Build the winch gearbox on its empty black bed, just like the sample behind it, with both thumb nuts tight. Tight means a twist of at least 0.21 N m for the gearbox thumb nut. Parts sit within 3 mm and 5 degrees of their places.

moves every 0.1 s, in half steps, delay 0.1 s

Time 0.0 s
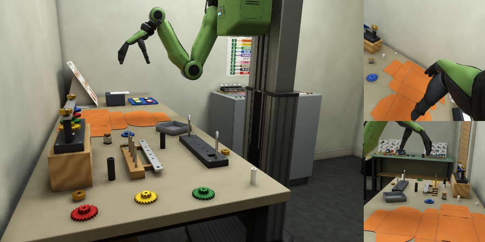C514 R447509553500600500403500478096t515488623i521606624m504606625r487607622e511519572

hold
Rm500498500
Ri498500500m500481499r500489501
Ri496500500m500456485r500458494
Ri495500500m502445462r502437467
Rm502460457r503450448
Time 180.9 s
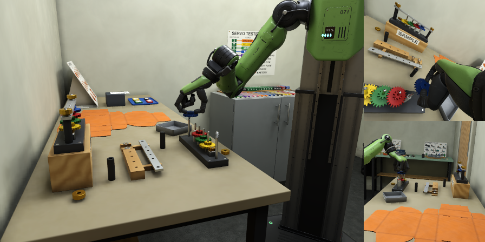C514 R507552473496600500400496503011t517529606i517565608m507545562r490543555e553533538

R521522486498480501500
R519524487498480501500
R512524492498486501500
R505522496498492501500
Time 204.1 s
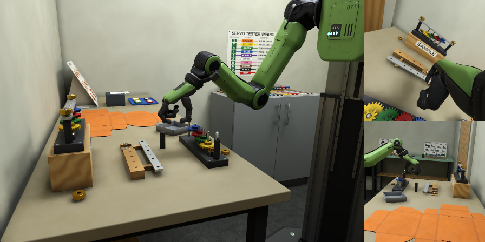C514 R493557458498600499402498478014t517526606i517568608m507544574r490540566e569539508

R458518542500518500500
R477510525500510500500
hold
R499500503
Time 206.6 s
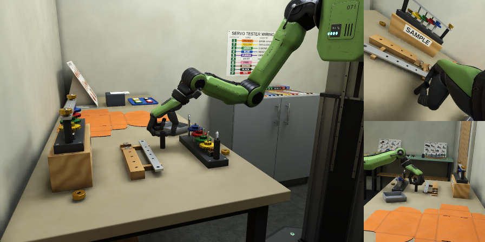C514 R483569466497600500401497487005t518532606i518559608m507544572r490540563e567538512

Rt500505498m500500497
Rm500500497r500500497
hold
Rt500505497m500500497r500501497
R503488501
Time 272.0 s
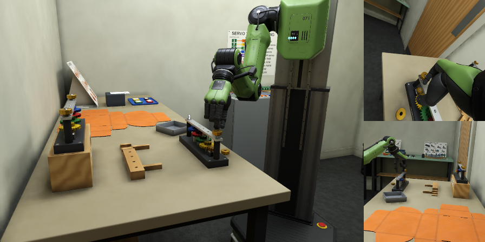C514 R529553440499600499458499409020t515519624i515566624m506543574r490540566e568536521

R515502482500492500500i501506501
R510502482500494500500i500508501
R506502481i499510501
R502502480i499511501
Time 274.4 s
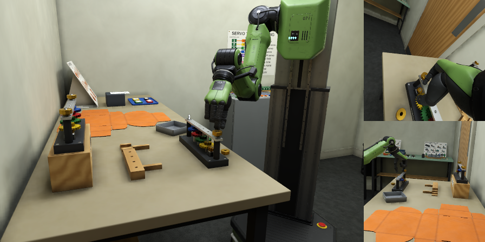C514 R529553440499600499458499409020t515520624i515566624m506543574r490540566e568536521

R515504482500494500500i501507502
R510502482500494500500i500509502
R506502481i499511501
R500502481i499511501
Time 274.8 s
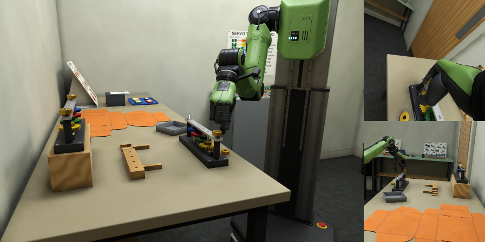C514 R532553437499600499462499407021t515520624i517568625m506543574r490540566e570535519

R494502483i499511501
R488500485i498510500
R485500488500502500500i498508500
R481500494500504500500
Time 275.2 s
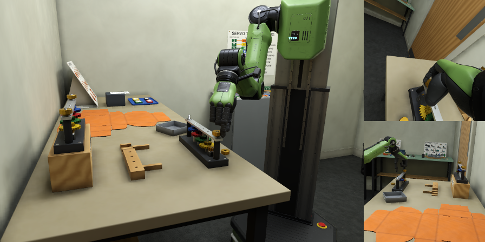C514 R531554434500600500462500407025t515520624i516576626m506544574r490540566e569534517

R477500502500506500500i498504500
R478500503500508500500i498500500
R484500503i498496500
R494500502500502500500i499493500
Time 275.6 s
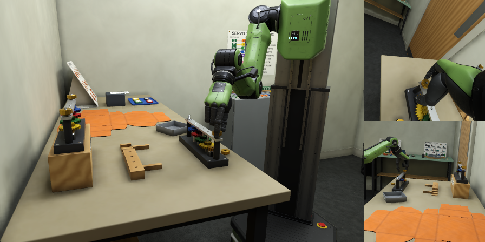C514 R527554433500600500459500409029t515519624i515583626m506544574r490540566e567533516

Ri499492499
Ri500491499
Ri500489499
R496498506500502500500i501488499
R489498510500504500500i501487499
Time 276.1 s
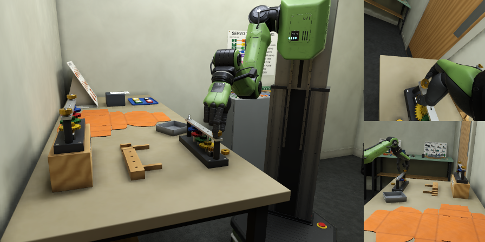C514 R527554433500600500459500409028t515519624i514581625m506544574r490540566e566533517

R486500515500506500500i501486499
R490500518500506500500i502485498
R496498518500504500500i502485498
R502498518
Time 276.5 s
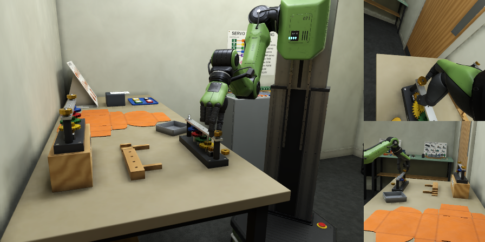C514 R524554435500600499456499410026t515519624i514578625m506543574r490540566e565533518

R508500516i502489499
R513500512
R515500507
R517500505500496500500i501499500
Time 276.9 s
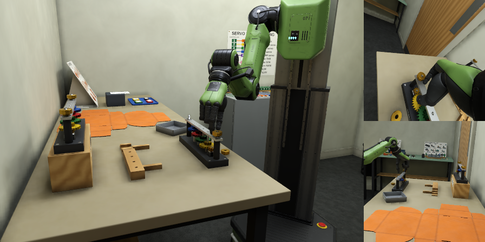C514 R525554439499600499455499411021t515519624i515567624m506543574r490540566e566535520

R519502500500494500500i501502500
R522502497502494499500i501504500
R523502492502494499500i500506501
R519502487500494500500i500508502
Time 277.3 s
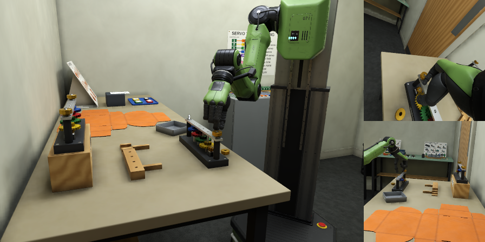C514 R528554440499600499457499410020t515520624i516565624m506543574r490540566e568536521

R516502484500494500500i500509502
R512502481500494500500i500511502
R507502478502494499500i499512501
R502502480i499512501
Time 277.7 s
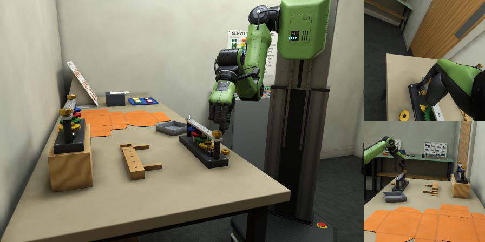C514 R531553438499600499461499408021t515520624i516567625m506544574r490540566e570536520

R496502482i498512501
R490502484i498510500
R485500488498502501500i498508500
R481500494498504501500i498505500
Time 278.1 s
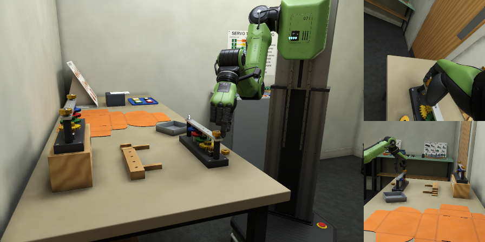C514 R531554434500600500463500407025t515520624i516577626m506544574r490540566e569534517

R480500498500506500500i498502500
R480500503500508500500i498499500
R480500505500508500500i498496500
R480500509500506500500i499493500
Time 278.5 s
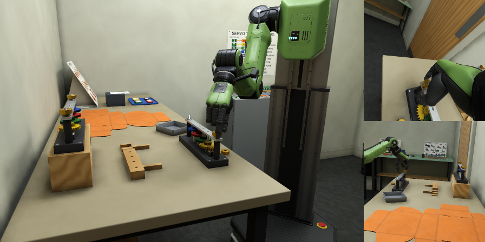C514 R528554433500600500460500408029t515519624i515583626m506544574r490540566e567533517

R484500514500506500500i500491499
R489500517500506500500i500490499
R493500517i501489499
R498498518500504500500i501489499
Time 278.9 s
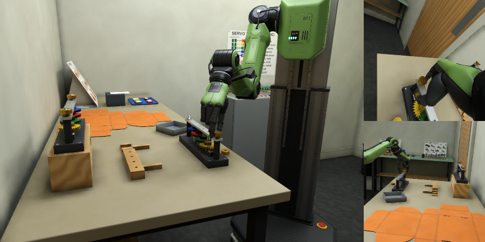C514 R525554435500600499456499410028t515519624i513581625m506544574r490540566e565533518

R505500515i502489499
R511500513500500500500
R514500510500498500500i502492499
R517500505502496499500
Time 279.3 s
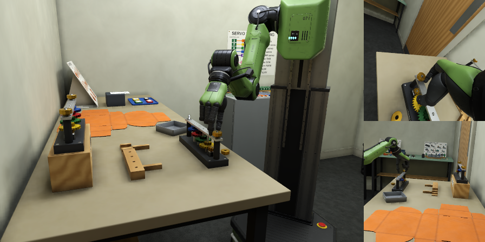C514 R525554439500600499454499411024t515519624i514574625m506543574r490540566e566535520

R522500501502494499500i502496500
R524500496500494500500
R525502491500492500500i501501501
R521502486500492500500i501504501
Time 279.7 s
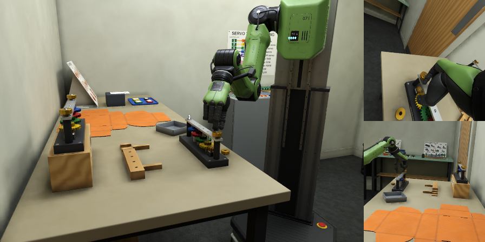C514 R528554440500600499457499410020t515520624i516566624m506543574r490540566e568536521

R516504484502494499500i500507501
R510504482502494499500i500509501
R508502480i499510501
R504502482500498500500i499512502
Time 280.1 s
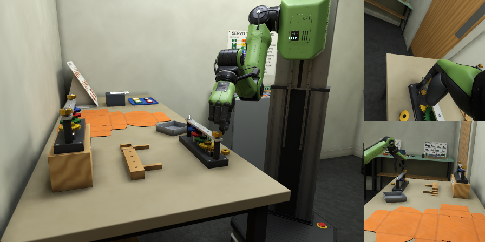C514 R531554438499600500461500408020t515520624i516566624m506543574r490540566e569535519

R496502482i498512501
R490502484i498511501
R485500488500502500500i498509500
R482500491500504500500
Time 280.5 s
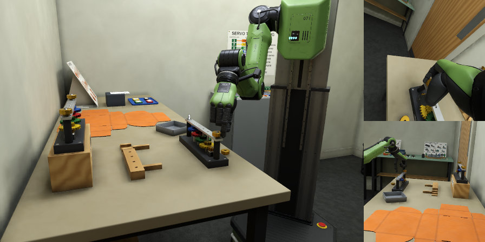C514 R531554434500600500463500407024t515520624i516575626m506544574r490540566e569534517

R478500499500506500500i498504500
R478500503500506500500i498500500
R482500504500506500500i498497500
Ri499494500
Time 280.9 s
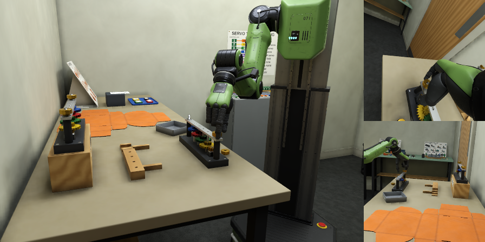C514 R528554433500600500460500408029t515519624i515583626m506544574r490540566e567533517

Ri499492500
Ri500490499
Ri500489499
Ri501488499
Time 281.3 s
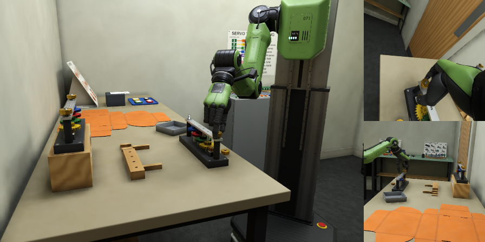C514 R527554433500600500459500409028t515519624i514582626m506544574r490540566e566533517

R494500506500502500500i501487499
R491498510500504500500i501486499
R489500512500504500500i501485498
R493500515500504500500i501485498
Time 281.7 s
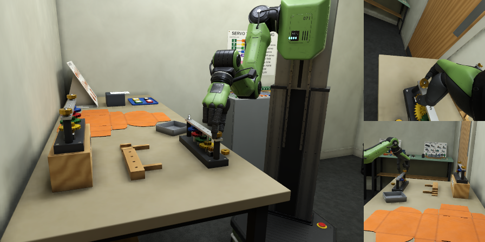C514 R526554434500600500458499409027t515519624i514580626m506544574r490540566e566533517

R495500517500504500500i502484498
R498500518i502484498
R501500516502502499500i502483498
R503500516i502483497
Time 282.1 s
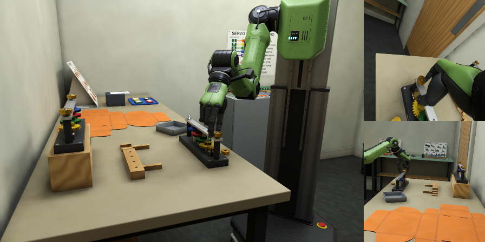C514 R524554436499600499455499411026t515519624i514578626m506544574r490540566e565534519

R508500512
R512500509i502494499
R513500506i501500500
R512500504500498500500i500504501
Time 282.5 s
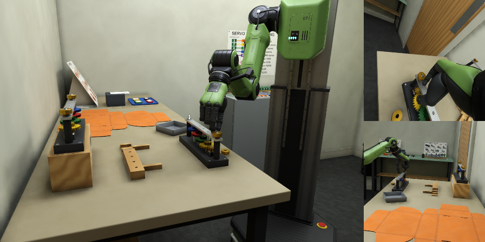C514 R525554439500600500455500411018t515519624i516562623m506543574r490540566e566535520

R513502502500496500500i500506501
R515502499500496500500i500507502
R518502496500496500500i500508502
R518502492500494500500i500508502
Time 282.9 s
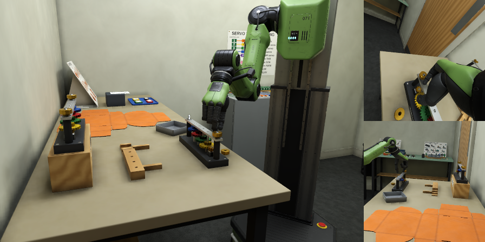C514 R527554440499600499456499410020t515520624i515567624m506544574r490540566e567536521

R519502489502494499500i501508501
R520502485502494499500i501509501
R501502496500500500500i501510501 B500500500
Ri501513501
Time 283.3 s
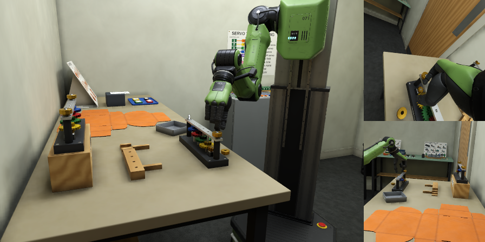C514 R529554440500600499459499409020t515520624i515567624m506544574r490540566e569536521

Ri500514501
R493504498i499515501
R493504498i498516501
Ri498516501
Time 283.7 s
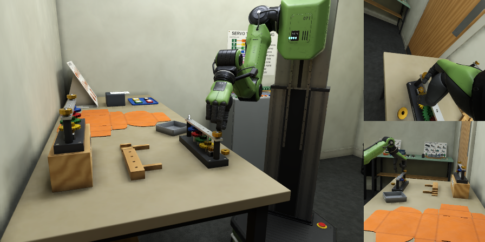C514 R529554440499600499458499409021t515520624i518569625m506544574r490540566e568536521

R495504498502500499500i498517501
R501504504i497517501
R503502508i497517500
R489502506501506497500i496515500
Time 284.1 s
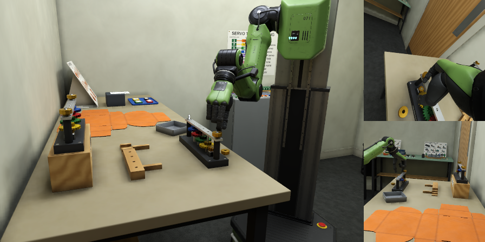C514 R530554441499600500458499409024t515520624i517573626m506544574r490540566e569537522

R473502501502510499500
R461502492500510500500i496510499
R459504480500508500500i498508499
R469502471i500500499
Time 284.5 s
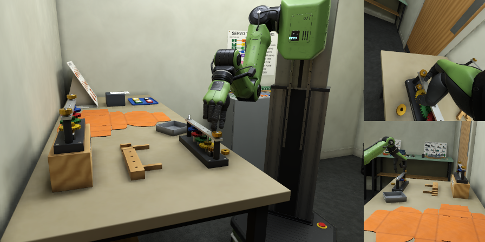C514 R526554442500600500454500411029t515519624i513583626m506544574r490540566e567536522

R482498468i502490500
R494496466500498500500i502489500
R503498465500494500500
R512500468500490500500i501496500
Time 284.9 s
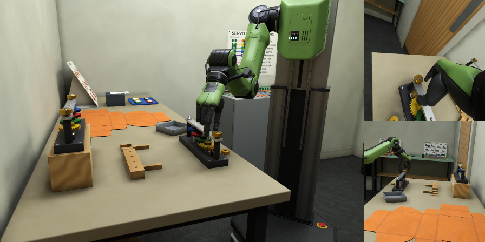C514 R522554435500600500453500412026t515519624i514578625m506544574r490540566e563532517

R521500474500490500500
R516500486
hold
R500500500
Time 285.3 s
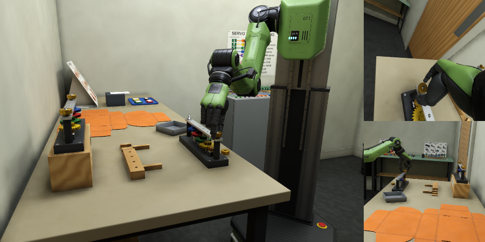C514 R525554430500600500458501409024t515520624i515574625m506544574r490540566e564530514

hold
R502500499501496504500t500502500i500497500
R504500499505480513500t500503500
R504500499506466523500t500502500i500498500
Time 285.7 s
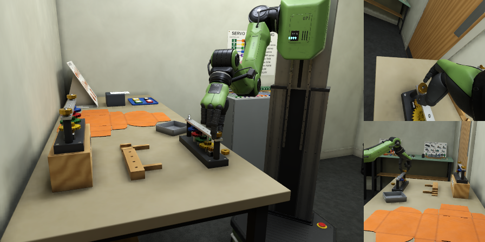C514 R525554430500600500459500409024t515520624i515574625m506544574r490540566e565530514

R506502498507460527500t500503500i500496500
R506502500505460528500t500509499i501491499m500500497r500500497
R506502500504462528500t500503500i500497500m500500499r500500499
R505502502502464529500t500497500i500503500m500500501r500500501
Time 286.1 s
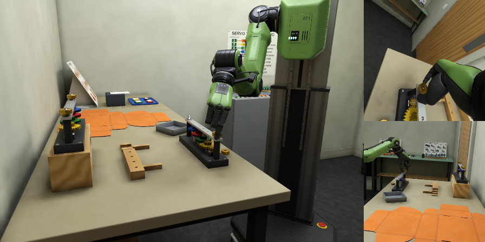C514 R525554430481598502485500401016t515525624i516568625m506543573r490540565e567531514

R505502502501466527500i499506501
R505502502500472525500i500504500
R504500501499482515500i500501500
R502500499
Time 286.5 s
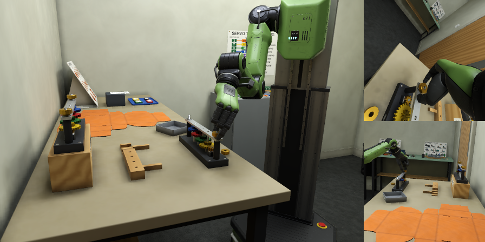C514 R525554430462592496510500400020t515522624i515572625m506543574r490540566e570533516

hold
hold
R498500501500500500500t500504500i500496500
hold
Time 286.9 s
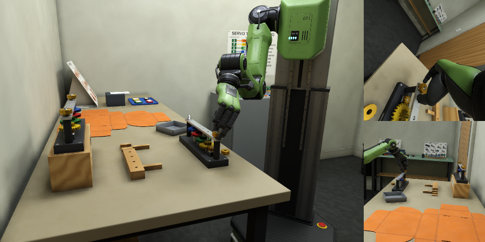C514 R526554430460591495512500401021t515522624i516572625m506543574r490540566e571534516

Ri500496500
Rt500503500i500496500
Ri500496500
Rt500503500i500496500
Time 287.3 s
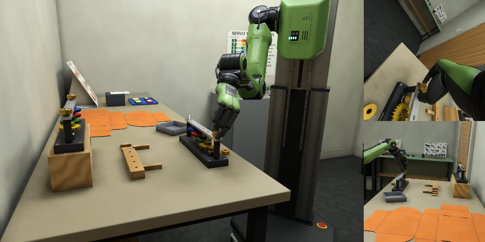C514 R525554430459591495512500401014t515526624i516567625m506543574r490540566e570534516

Ri499500500
Rt500499500i500499499
Rt501513496i502484495m500500498r500500498
Rt503527491i505471489m500500497r500500497
Rt504535485i507465483m500500497r500500497
Rm500500497r500500497
Rt504535485m500500497r500500497
Rm500500497r500500497
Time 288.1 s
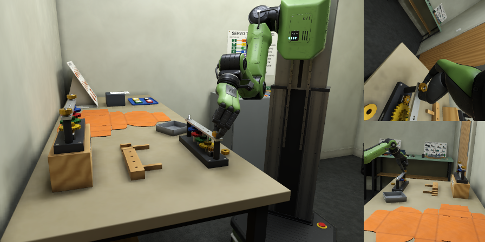C514 R525554430459591495512500401009t515529624i515563625m506544571r490540563e570534516

R500498500499502498500i507466483m500500497r500500497
R500498500501510491500
R497498499500518483500m500500497r500501497
R497498499502522480500
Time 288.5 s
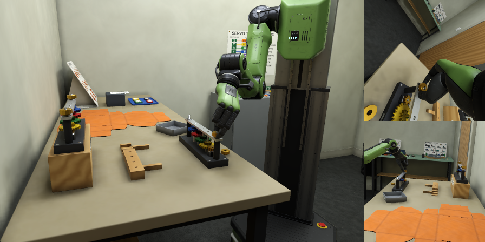C514 R526554430462592496510500400009t515529624i515564625m507544567r490540559e570533516

R496498499500524481500t506535484m500500497
R496498499500524481500m500501498r500501499
R496498499499526479500
R494498500497528480500
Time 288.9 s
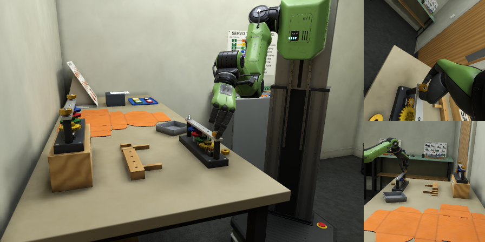C514 R526554430475597501493500400009t512529624i515563625m507544564r490541557e568531514

R494498502495528480500t510535484i506467484m500501499r500501499
R492498503495530480500
R492498503495530480500t513535484
R492498503493530481500
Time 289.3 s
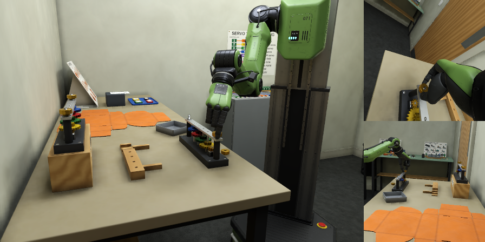C514 R526554429490599502473499404010t509529623i517563625m507545563r490543556e566530513

R495498504493530481500
R495498504492530482500t514536484
R495500504492532482500
R494500506490530482500t516535484i505467484
